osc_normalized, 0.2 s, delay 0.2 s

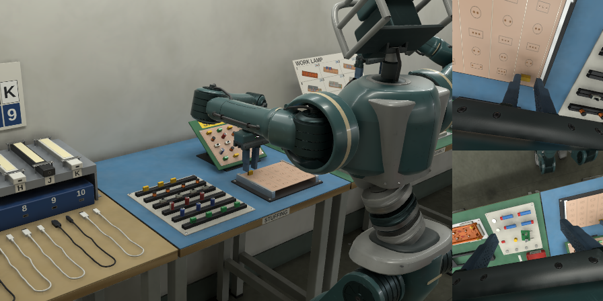R 311 -332 309, 0 0 -100, 0 100 0, 110. L 478 8 53, 0 0 -100, -1 100 0, 25. Base. Camera -688 1099 732, 71 -60 -37, -64 -77 3

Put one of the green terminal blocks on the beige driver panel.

[0.000, 0.000, 0.000, 0.000, 0.000, 0.000, -1.00, -0.154, 0.198, 0.013, 0.000, 0.000, 0.000, 0.58, 0.000, 0.000, 0.000]
